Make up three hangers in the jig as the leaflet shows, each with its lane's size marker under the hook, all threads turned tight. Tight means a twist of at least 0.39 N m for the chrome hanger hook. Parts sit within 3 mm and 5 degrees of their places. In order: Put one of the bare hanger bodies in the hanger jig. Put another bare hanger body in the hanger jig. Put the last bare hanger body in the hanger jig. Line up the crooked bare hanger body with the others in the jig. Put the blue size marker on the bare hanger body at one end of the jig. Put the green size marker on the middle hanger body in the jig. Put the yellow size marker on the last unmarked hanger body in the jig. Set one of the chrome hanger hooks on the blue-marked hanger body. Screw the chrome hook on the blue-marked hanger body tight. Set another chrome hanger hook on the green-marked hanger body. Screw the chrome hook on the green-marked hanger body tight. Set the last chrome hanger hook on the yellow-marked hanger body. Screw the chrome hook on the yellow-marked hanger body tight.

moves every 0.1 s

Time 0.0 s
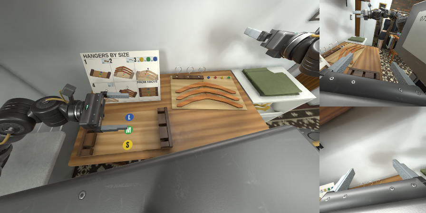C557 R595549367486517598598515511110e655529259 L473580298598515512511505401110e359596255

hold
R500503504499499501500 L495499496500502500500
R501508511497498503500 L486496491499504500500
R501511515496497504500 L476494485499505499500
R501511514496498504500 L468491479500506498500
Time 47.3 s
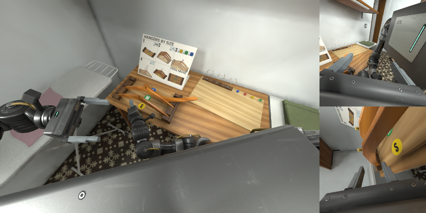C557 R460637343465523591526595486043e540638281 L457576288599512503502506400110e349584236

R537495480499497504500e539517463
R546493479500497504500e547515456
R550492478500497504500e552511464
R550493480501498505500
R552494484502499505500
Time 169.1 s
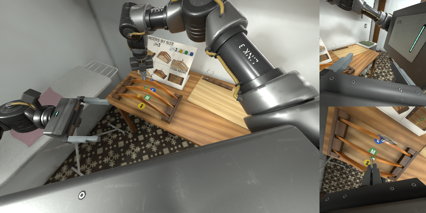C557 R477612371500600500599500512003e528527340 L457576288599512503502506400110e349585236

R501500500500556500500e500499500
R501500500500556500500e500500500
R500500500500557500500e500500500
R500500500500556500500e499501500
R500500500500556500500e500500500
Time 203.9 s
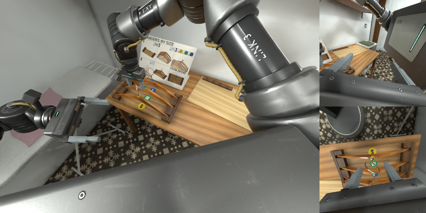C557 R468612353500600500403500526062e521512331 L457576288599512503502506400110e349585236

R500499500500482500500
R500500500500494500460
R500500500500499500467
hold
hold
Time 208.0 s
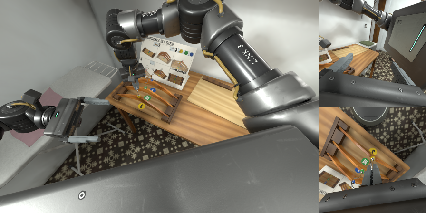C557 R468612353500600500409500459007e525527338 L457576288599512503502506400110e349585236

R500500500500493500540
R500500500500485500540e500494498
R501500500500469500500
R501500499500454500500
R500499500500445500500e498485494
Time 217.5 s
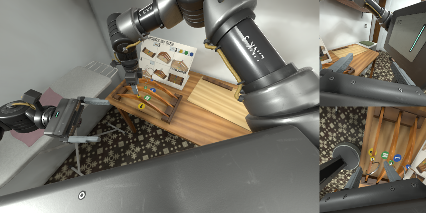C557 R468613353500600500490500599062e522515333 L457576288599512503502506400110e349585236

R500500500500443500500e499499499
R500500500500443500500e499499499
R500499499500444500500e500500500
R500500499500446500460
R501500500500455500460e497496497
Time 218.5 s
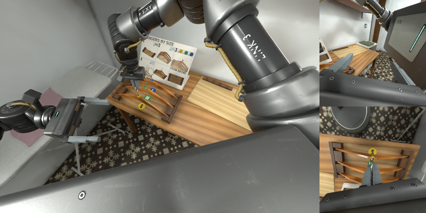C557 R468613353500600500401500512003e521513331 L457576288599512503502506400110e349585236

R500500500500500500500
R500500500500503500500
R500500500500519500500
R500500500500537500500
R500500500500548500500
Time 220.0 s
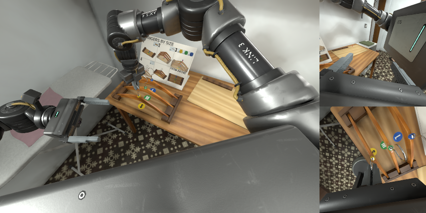C557 R468613353500600500577500563003e524525338 L457576288599512503502506400110e349585236

R500500501500556500500e500500500
R500501501500557500500e501503501
R500501500500557500500e500500500
R500500500500556500500e500500500
R500500500500557500500e500500500
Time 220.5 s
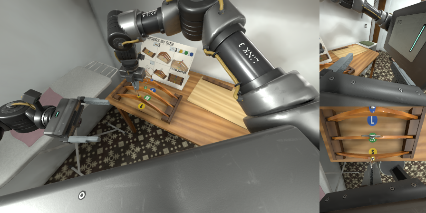C557 R468613353500600500594500466003e525525338 L457576288599512503502506400110e349585236

R500500500500557500500e499500500
R500500500500557500500e500500500
R500501500500556500500e499499499
R500500500500556500500e499499499
R501500500500556500500e500502501
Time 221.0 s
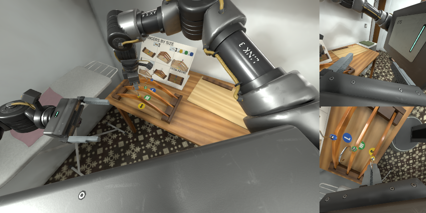C557 R467613353500600500517500402003e525524337 L457576288599512503502506400110e349585237

R501501500500556500500e501501501
R501501500500556500500e499500500
R500501500500556500500e499501500
R500501500500556500500
R500501500500552500500
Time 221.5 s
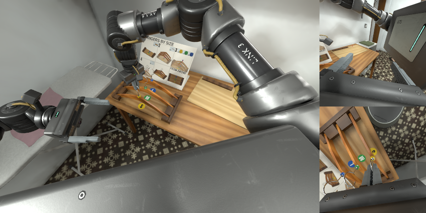C557 R468613353500600500424500435003e525526338 L457576288599512503502506400110e349585236

R501500500500533500500
R501500500500513500500e501500500
hold
hold
R500500500500499500540
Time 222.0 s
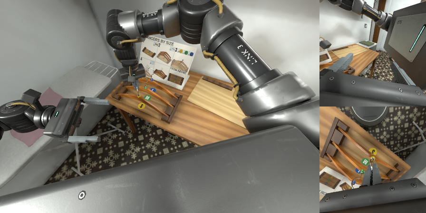C557 R468613353500600500408500461003e525527339 L457576288599512503502506400110e349585237

R500500500500497500540
R500500500500492500540
R500500500500486500540
R500500500500471501528
R500500500500457500500
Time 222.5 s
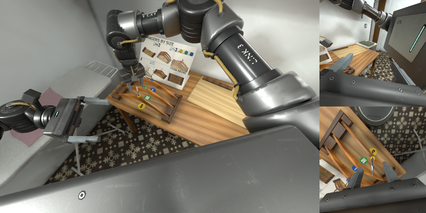C557 R468613353500600500420500440062e525526338 L457576288599512503502506400110e349585236

R501500500500450500500e497487495
R500500500500449500500
R500499499500448500500
R500499499500448500500
R500500500500448500500e495487493
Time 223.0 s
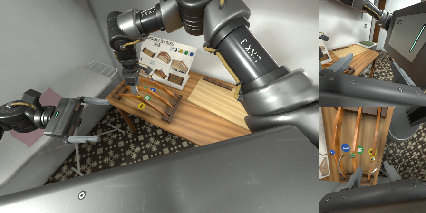C557 R468613353500600500502500400062e524520336 L457576288599512503502506400110e349585236

R500500500500449500500
R501500500500449500500
R500500500500449500500e497494496
R500500500500450500500e499497498
R500499500500450500460e500499500
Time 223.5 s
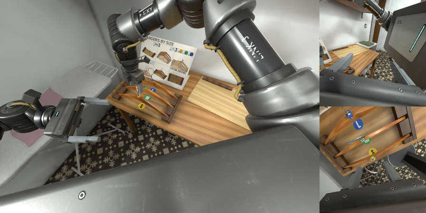C557 R468613353500600500582500443062e522516333 L457576288599512503502506400110e349585236

R500499500500457500460e501503502
R500500500500468500460
R500500500500481500460
R501500500500494500470
hold
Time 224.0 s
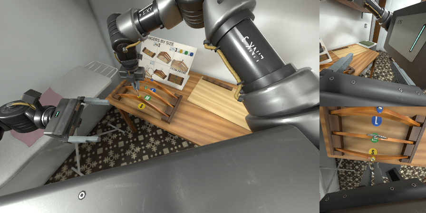C557 R468613353500600500599500489004e522516333 L457576288599512503502506400110e349585236

R500500500
R500500500500500500500
R500500500500503500500
R500500500500518500500
R500500500500536500500
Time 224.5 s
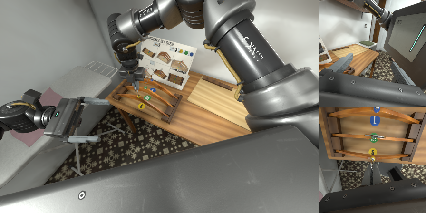C557 R468613353500600500598500478003e522517333 L457576288599512503502506400110e349585236

R500500500500544500500
R500500500500545500500
R500500500500544500500
R500500500500544500500e503508504
R500501500500544500500e501504502
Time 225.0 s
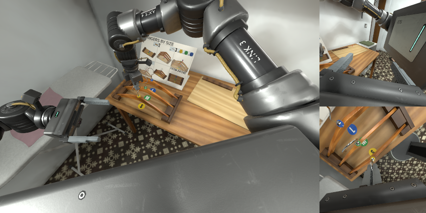C557 R468613353500600500551500414003e524522337 L457576288599512503502506400110e349585236

R500501500500544500500
R500501500500543500500
R500500501500540500500e501508503
R499500501500536500500e500504501
R499500500500532500500e499499499
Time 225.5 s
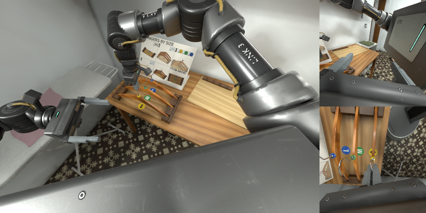C557 R468613353500600500478500402003e525526338 L457576288599512503502506400110e349585236

R499501500500528500500e499496498
R500501501500524500500
R499501501500521500500
R500500501500519500500
R500500500500517500500
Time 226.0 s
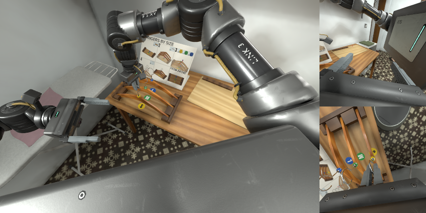C557 R468613353500600501442501419007e525526338 L457576288599512503502506400110e349585236

R500500500499514500500e500500500
R499500500499509500500
R499500500500505500500
hold
hold
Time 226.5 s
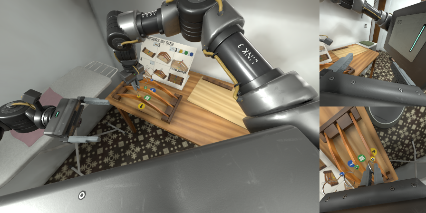C557 R468613353500600500433500426008e524525338 L457576288599512503502506400110e349585236

R500501501500502500528
hold
hold
hold
hold
R500499499
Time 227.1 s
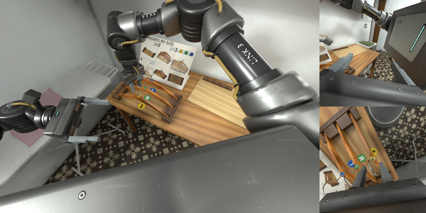C557 R468613353500600500432500427036e524526338 L457576288599512503502506400110e349585236

hold
hold
hold
R500492500
R501483500
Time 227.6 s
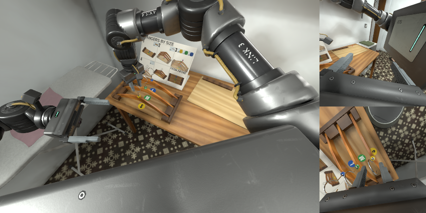C557 R468611353500600500431500427036e524525337 L457576288599512503502506400110e349585236

R501473500500500501500e503478494
R501468498e504469490
R504469496503500502500e512471493
R507474492505500504524e522478499
R512480488508500507500e533482504
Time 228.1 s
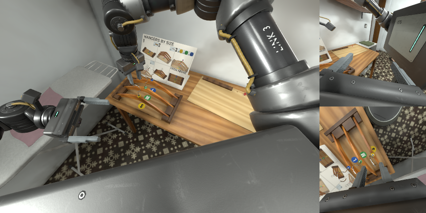C557 R470596350496600506431501427036e530512335 L457576288599512503502506400110e349585237

R515483485511500509500
R516485484511500509500
R514487484510500508500
R509490488508500506500
R506494493505500504500
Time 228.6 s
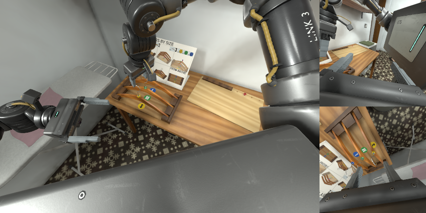C557 R476589343481595524431504428060e546505336 L457576288599512503502506400110e349585237

hold
hold
hold
R500500499
hold
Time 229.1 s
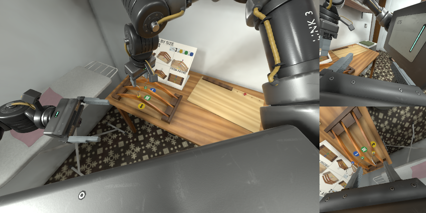C557 R477589343481595524431504428060e547504336 L457576288599512503502506400110e349585236

hold
hold
hold
hold
hold
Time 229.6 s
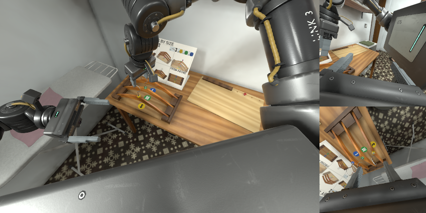C557 R477589343481595524431504428060e547504336 L457576288599512503502506400110e349585236

hold
hold
hold
hold
hold
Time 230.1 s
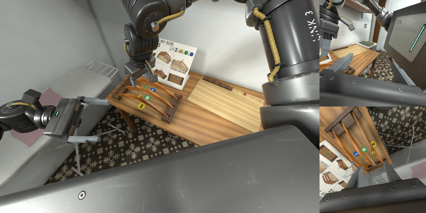C557 R477589343481595524431504428060e547504336 L457576288599512503502506400110e349585236

done
